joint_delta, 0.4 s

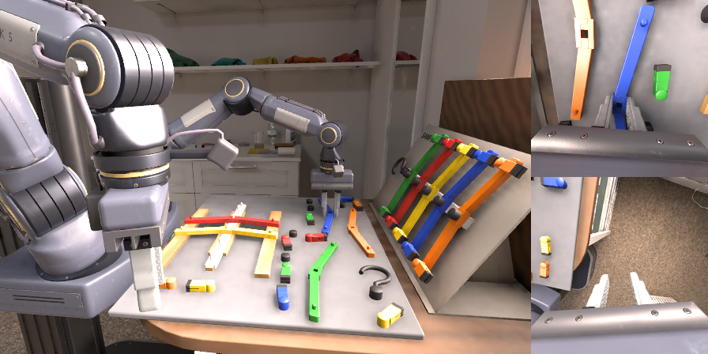R joints 33 7 10 94 -21 72 -37, 382 -428 984, 0 0 -100, 34 -94 0, 34. L joints -1 58 16 58 -36 72 -67, 621 138 847, 0 0 -100, -100 1 0, 21. Torso joints 447. Base. Camera 544 -708 1190, -12 95 -27, 99 12 -2

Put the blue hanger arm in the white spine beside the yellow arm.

L477459496528517518566479 B500500500
